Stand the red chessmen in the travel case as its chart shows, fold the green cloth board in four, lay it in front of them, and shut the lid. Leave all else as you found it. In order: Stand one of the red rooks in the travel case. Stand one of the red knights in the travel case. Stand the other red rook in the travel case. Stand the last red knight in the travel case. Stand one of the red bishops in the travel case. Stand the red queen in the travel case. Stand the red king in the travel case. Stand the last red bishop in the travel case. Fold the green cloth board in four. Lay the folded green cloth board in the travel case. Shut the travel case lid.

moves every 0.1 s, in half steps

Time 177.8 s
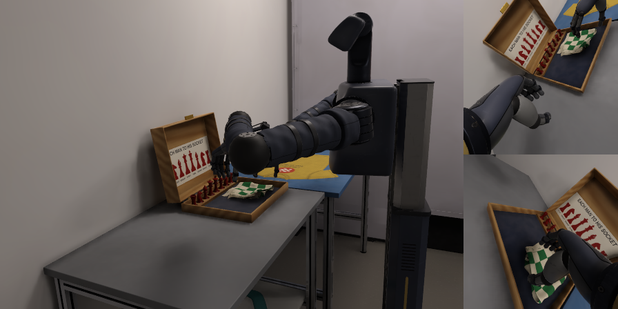C514 R531624653487599497404487475073t514503624i521591625m504591625r487591621l473589609e624555704 L495599573499600500546500411042t515482624i521425625m504425626r487424621l472423609e508556471

R500470500e500468500 L499470501e500468500
R500470500e500468500 L499470501e500466500
R500464500e500466500 L500464500e500466500
R500464500e500466500 L501464499e500466500
R500468500e500468500 L501468499e500468500
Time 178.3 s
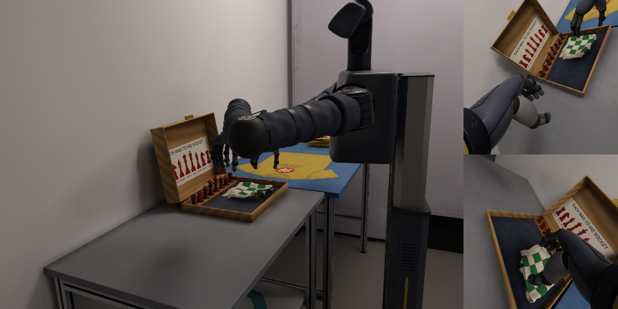C514 R531616653487599497404487475073t514503624i521591625m504591625r487591621l473589609e624546704 L495591573499600500546500411042t515482624i521425625m504425626r487424621l472423609e508547471

R500470500e500468500 L500470500e500470500
R500468500e500466500 L500468500e500466500
R500466500e500466500 L500466500e500464500
R500466500e500466500 L500466500e500466500
R500472500e497468500 L500472500e500470500
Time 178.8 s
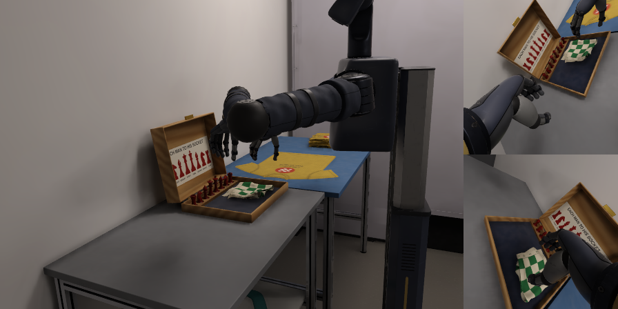C514 R531607653487599497404487475073t514503624i521591625m504591625r487591621l473589609e624537704 L495582573500600500546500411042t515482624i521425625m504425626r487424621l472423609e508538471

R500482500e496474501 L500482500e500476500
hold
hold
hold
hold
hold
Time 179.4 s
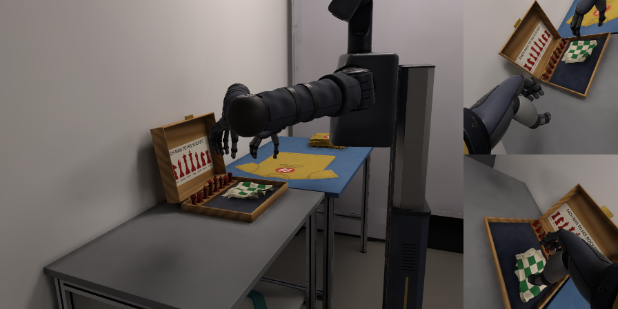C514 R531605653487599497404487475073t514503624i521591625m504591625r487591621l473589609e623534704 L495580573500600500546500411042t515482624i521425625m504425626r487424621l472423609e508535471

B496500495
B484500483
B470501469
B464501463
L516494499 B469501469
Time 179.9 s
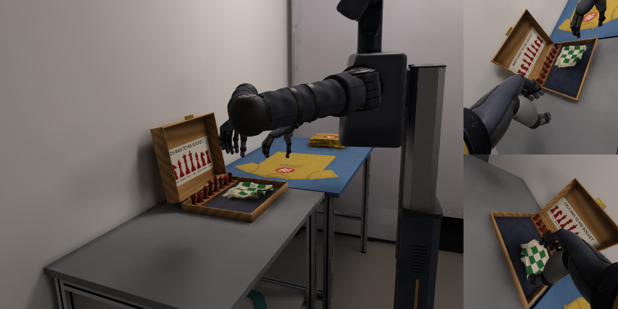C514 R548605656487599498402487483073t514503624i521591625m504591625r487591621l473589609e644534699 L506580579500600500539500408042t515482624i521425625m504425626r487424621l472423609e511535476

L504498499500500500500 B483500484
L486506499
R479508500
hold
hold
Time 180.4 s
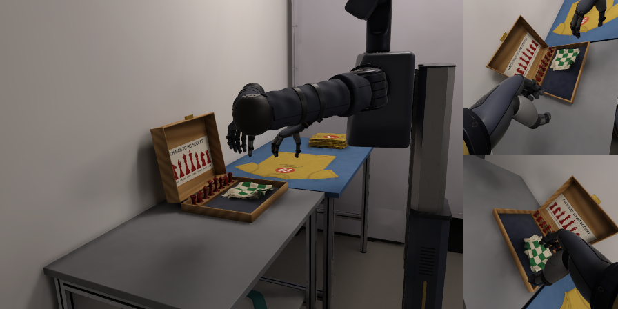C514 R554605656487599499402487486073t514503624i521591625m504591625r487591621l473589609e652534697 L509581580500600500536500407042t515482624i521425625m504425626r487424621l472423609e513535477

hold
hold
hold
hold
hold
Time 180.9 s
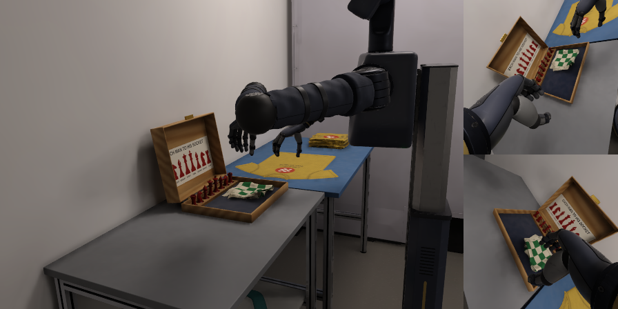C514 R555605656487599499402487486073t514503624i521591625m504591625r487591621l473589609e652534697 L511580580500600500536500407042t515482624i521425625m504425626r487424621l472423609e513535477

R487490503t501497500i500503500m500503500r500503500l499506498
R468478507t501495500i500505500m500505500r500506500
R441466512501504501500l499507497
R420456515500510503500t500497500
R410448516500514503500
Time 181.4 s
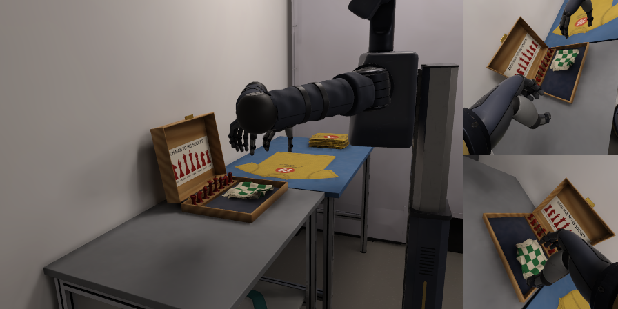C514 R543598658486599499402486489083t515498624i521595625m504596625r487597622l472594607e643537698 L511580580500600500536500407042t515482624i521425625m504425626r487424621l472423609e513535477

R411444515501516504500
R414442515502518506500
R416440514501520507500
R414438512501520507500e419502497
R413438511502518506500e417494494
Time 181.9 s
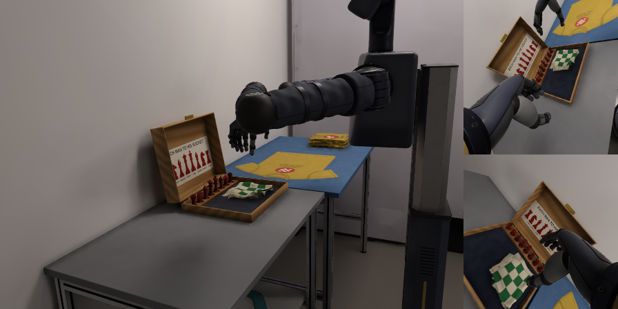C514 R519582662481598502402481506083t515498624i521595625m504596625r487597622l473594607e623541699 L511580580500600500536500407042t515482624i521425625m504425626r487424621l472423609e513535477

R414438509502518506500
R417436509501518507500
R419434508501520507500
R419434508502520506500
R416440511502518506500
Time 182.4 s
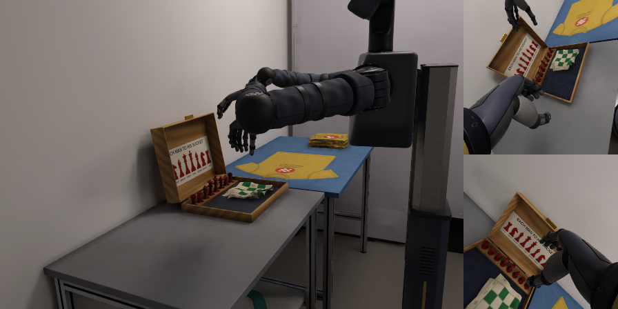C514 R496565665478597507406477523083t515498624i521595625m504596625r487597622l473594607e600538694 L511580580500600500536500407042t515482624i521425625m504425626r487424621l472423609e513535477

R413444516502518506500e424476469
R409454522501520507500e424476463
R406464530501520507500e425476457
R406478538502518506500
R405490544502518506500
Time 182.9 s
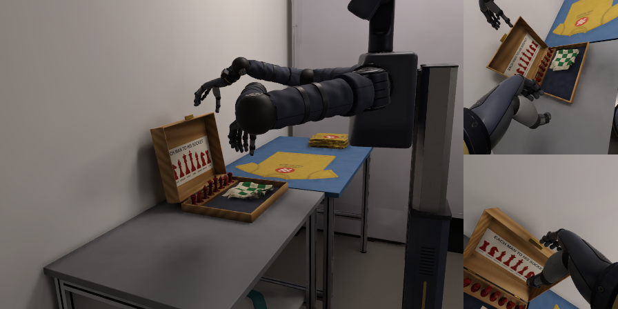C514 R470553672475596512412472539083t515498624i521596625m504596625r487597621l473594607e579532683 L511580580500600500536500407042t515482624i521425625m504425626r487424621l472423609e513535477

R407502546502512506500
R411516547501506504500
R431546540
R453572528
R476580516
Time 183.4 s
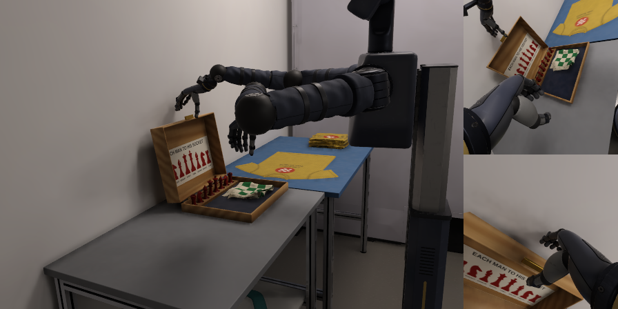C514 R449562682474596513415471544083t515498624i521596625m504596625r487597621l473594607e563533667 L511580580500600500536500407042t515482624i521425625m504425626r487424621l472423609e513535477

R493572507
R501556504
R501538501e504512502
R501518501
R501506501
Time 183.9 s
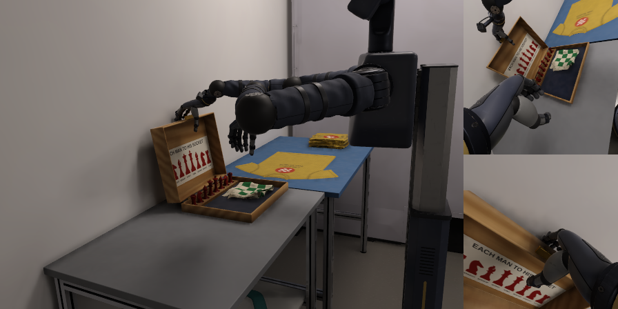C514 R448575683473595514415470544083t515498624i521596625m504596625r487597621l473594607e563538665 L511580580500600500536500407042t515482624i521425625m504425626r487424621l472423609e513535477

hold
hold
R507494496t500504500i500497500m500497500r500496500l499500500
R516490491t500505501m500499500
R528486486500502497500t500503500i500501500m500497500l500501500
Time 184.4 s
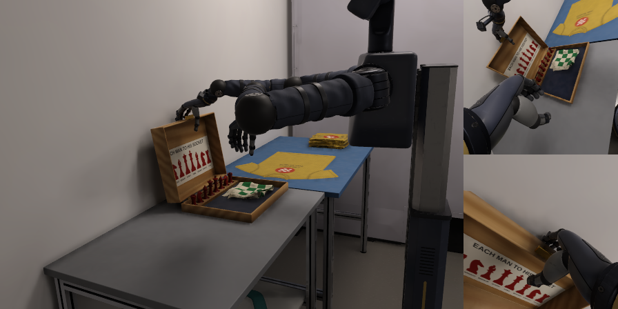C514 R450574682473595514415470544079t515501625i521594625m504594625r487594621l472592608e565539668 L511580580500600500536500407042t515482624i521425625m504425626r487424621l472423609e513535477

R537482481498500494500t500505501i500497501m500499500r500496500l500499500
R547476474496500493500t500511500i500493501m500497500r500498500
R559474467496500493500t500517500i500489501m500496500r501497500l500501499
R572476460498500494500t500513500i500492500r501497500l500499501
R582480457t500490499i500503499m500501500r500501500l501500500e553496547
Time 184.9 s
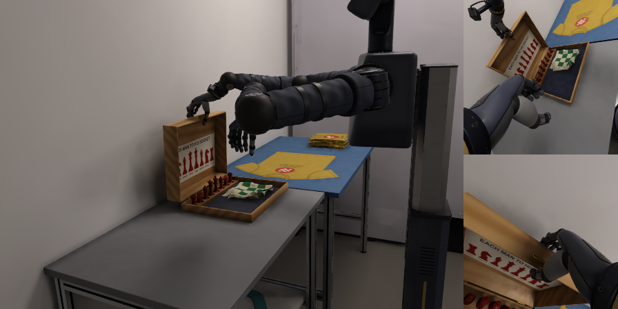C514 R464568674478597512414475545058t515516625i521587626m504590625r488591621l472592608e574538678 L511580580500600500536500407042t515482624i521425625m504425626r487424621l472423609e513535477

R589486453497500497500t500484499i500506499e556498544
R596492449t500484499i500506499l500502499e553502538
R598508448501500501500t500494500i500503500l499503499e555512534
R595522447505500509500t499500500i500499500e556520530
R589540450508498515500t500502500i500498500e558530526
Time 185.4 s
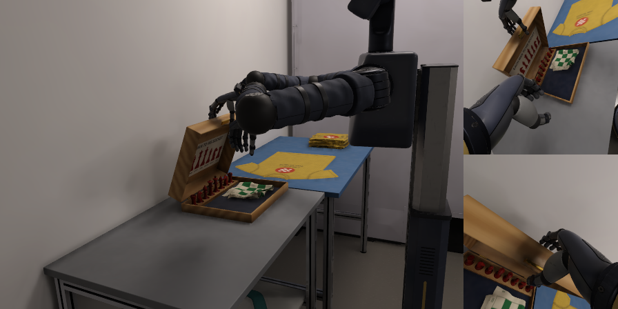C514 R490568661475596514415471545079t515499625i521594625m504592625r487592621l472594607e590541689 L511580580500600500536500407042t515482624i521425625m504425626r487424621l472423609e513535477

R586550453510498518500t500502500e555536520
R583560455511500522500e552544513
R581564455513500523500l500499501e545548505
R576572456513500523500
R570578462514500525500l501500500
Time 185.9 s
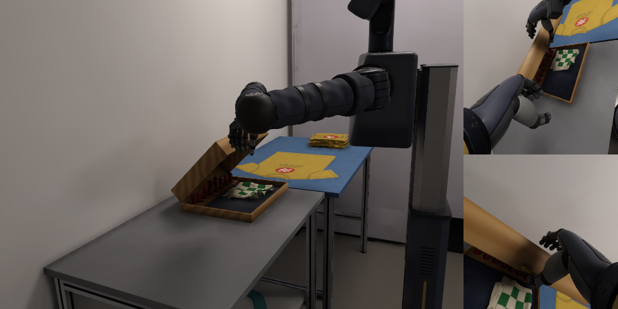C514 R512584650455586524424450540077t515500624i521592625m504592625r487592621l472594608e603553692 L511580580500600500536500407042t515482624i521425625m504425626r487424621l472423609e513535477

R564584464515500526500l500501500
R561586467514500528500t500502500e530566479
R553588469514500528500e524562476
R545586473515500526500e519562470
R538582477513498523500t500503500e515556468
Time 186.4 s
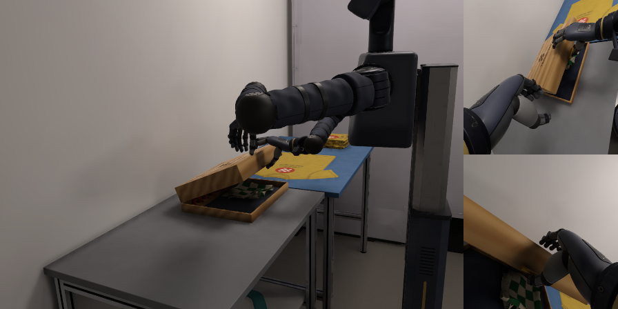C514 R526604642437570533438429533077t515500624i521592625m504592625r487592621l472593608e611571686 L511580580500600500536500407042t515482624i521425625m504425626r487424621l472423609e513535477

R531576481511498522500e509550468
R525570486512500519500e503544468
R519564488509500516500t501503500e500540467
R515556492506500513500e499534472
R510548494508500512500
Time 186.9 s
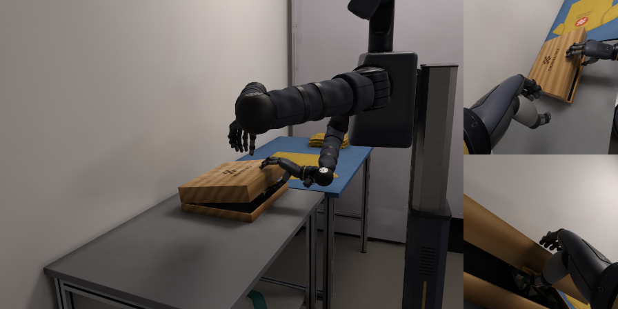C514 R533624638424552539454415525076t515501624i521592625m504592625r487592621l472593608e612583677 L511580580500600500536500407042t515482624i521425625m504425626r487424621l472423609e513535477

R507538496506500510500
R506532498504500507500
R504524499502500506500t500503501
R501518499
R501512499501500501500
